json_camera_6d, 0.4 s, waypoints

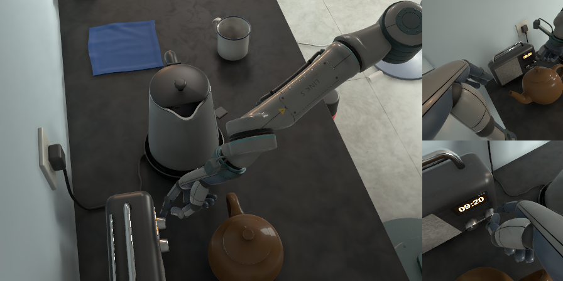R -36 159 932, -8 97 21, -75 -20 63, 0, tips 33 78 94, 29 114 114, 5 29 74, -8 26 69, -19 28 64. L 222 227 689, -28 32 91, 96 9 26, 93, tips 15 10 122, 21 -103 119, 4 -105 123, -13 -106 119, -28 -102 98. Camera 935, 0 -58 -82
{"right": {"position": [-0.036, 0.159, 0.932], "rotation": [-0.657, 0.108, -0.746, -0.749, -0.202, 0.631], "gripper": 0.000, "thumb": [0.033, 0.078, 0.094], "index": [0.029, 0.114, 0.114], "middle": [0.005, 0.029, 0.074], "ring": [-0.008, 0.026, 0.069], "little": [-0.019, 0.028, 0.064]}, "left": {"position": [0.222, 0.227, 0.689], "rotation": [-0.002, -0.943, 0.333, 0.960, 0.091, 0.265], "gripper": 0.093, "thumb": [0.015, 0.010, 0.122], "index": [0.021, -0.103, 0.119], "middle": [0.004, -0.105, 0.123], "ring": [-0.013, -0.106, 0.119], "little": [-0.028, -0.102, 0.098]}}

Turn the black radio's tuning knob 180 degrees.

{"right": {"position": [-0.037, 0.166, 0.943], "rotation": [-0.659, 0.116, -0.743, -0.749, -0.185, 0.636], "gripper": 0.000, "thumb": [0.033, 0.078, 0.094], "index": [0.029, 0.107, 0.117], "middle": [0.005, 0.029, 0.074], "ring": [-0.008, 0.026, 0.069], "little": [-0.018, 0.029, 0.064]}, "left": {"position": [0.220, 0.228, 0.689], "rotation": [-0.002, -0.943, 0.332, 0.961, 0.091, 0.263], "gripper": 0.093, "thumb": [0.015, 0.010, 0.122], "index": [0.021, -0.103, 0.119], "middle": [0.004, -0.105, 0.123], "ring": [-0.013, -0.106, 0.119], "little": [-0.028, -0.102, 0.098]}}
